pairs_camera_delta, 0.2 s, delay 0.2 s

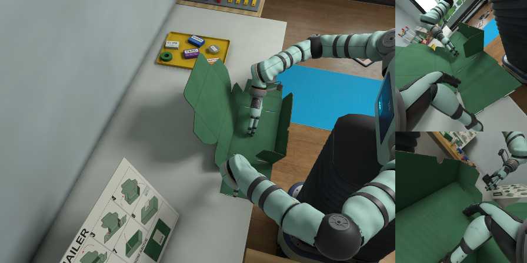R 216 -31 1279, -2 61 79, -28 76 -59, 81, tips 13 -19 99, 18 95 101, 4 97 100. L 121 160 1061, -2 70 72, -9 71 -70, 81, tips 13 11 103, 18 -90 104, 3 -90 105. Base. Camera 1812, 1 -60 -80

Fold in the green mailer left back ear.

R: position x=+0 y=+4 z=+6 rotation rx=+0.0 ry=+0.2 rz=-0.3 thumb thumb_x=+0 thumb_y=+1 thumb_z=+0 index index_x=+0 index_y=+2 index_z=-1 middle middle_x=+0 middle_y=+0 middle_z=+1 | L: position x=-86 y=-18 z=+22 rotation rx=-0.4 ry=-0.2 rz=+0.1 grip=-1 thumb thumb_x=+0 thumb_y=+0 thumb_z=+0 index index_x=+0 index_y=+0 index_z=+0 middle middle_x=+0 middle_y=+0 middle_z=+0 | base forward=+0 left=+0 turn_left=+0.0
